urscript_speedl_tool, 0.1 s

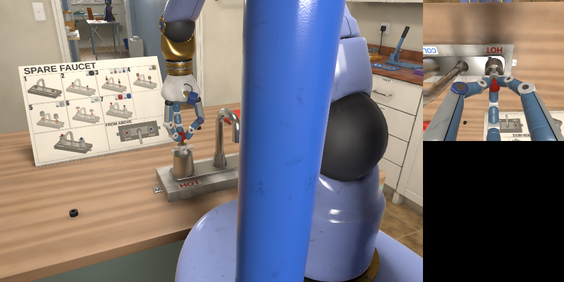R -73 305 719, 0 100 1, -99 0 15, 12, tips 0 -12 146, 13 7 147, -13 8 146. Base. Camera 1290, 0 41 91, 100 1 0

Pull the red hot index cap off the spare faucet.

speedl(in_tool([0.006, 0.002, -0.053, 0.00, 0.00, 0.00]), a=5)
rq_move(254)
set_thumb([0.000, -0.021, 0.010])
set_index([0.023, 0.012, 0.015])
set_middle([-0.023, 0.014, 0.012])
set_base([0.000, 0.000, 0.00])
